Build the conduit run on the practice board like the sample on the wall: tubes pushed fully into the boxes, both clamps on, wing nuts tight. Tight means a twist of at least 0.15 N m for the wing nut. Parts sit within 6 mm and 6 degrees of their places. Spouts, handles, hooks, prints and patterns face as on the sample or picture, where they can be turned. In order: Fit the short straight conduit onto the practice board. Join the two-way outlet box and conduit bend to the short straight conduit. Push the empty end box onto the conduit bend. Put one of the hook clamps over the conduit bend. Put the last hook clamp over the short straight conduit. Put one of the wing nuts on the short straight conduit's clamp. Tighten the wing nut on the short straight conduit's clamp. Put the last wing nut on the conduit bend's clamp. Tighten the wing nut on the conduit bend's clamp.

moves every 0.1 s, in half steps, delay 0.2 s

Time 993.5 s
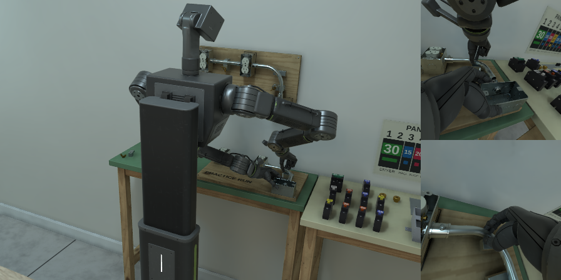C522 R592700665496600509583498555009t513529603i522551606m508552606r491536547l482536543e605619590 L578698624573561468459501409044t510490604i519434605m503433606r490432603l476435592e471660652

L506494508497496503500e529472515
L511494514e516486503
L510492516497496503500l501502500
R492498498 L507494517l502503500
L504496516500494500500l502504500
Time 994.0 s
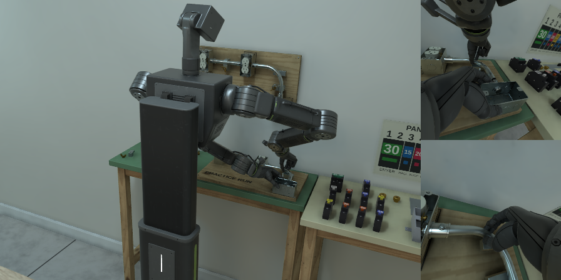C522 R592700665496600509583498555009t513529603i522550606m509551605r491536547l482536543e605619591 L579698625572561468461499408044t510490604i519434605m503433606r490432603l476435592e477653658

R491498495 L504498516500492500500
R489498495 L504498516501490498500l501504499
L502498515500492500500
hold
R490498497 L498496508500496500500
